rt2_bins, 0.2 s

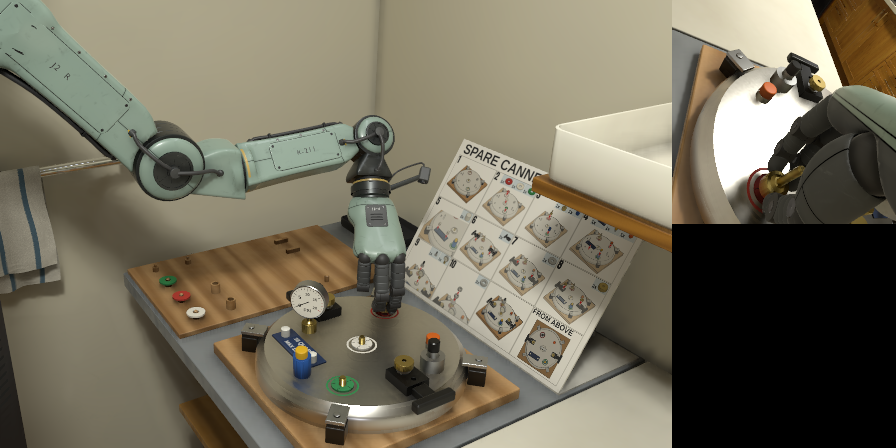R 312 -537 82, 0 1 -100, -97 -24 -1, 15, tips 19 39 148, 31 76 150, 7 70 149, -14 48 75. Base. Camera -764 -607 696, 90 13 -41, 15 -99 3

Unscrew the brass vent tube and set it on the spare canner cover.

0 128 128 129 127 129 188 255 128 130 128 128 127 128 128 128 128 128 128 127 128 128 128
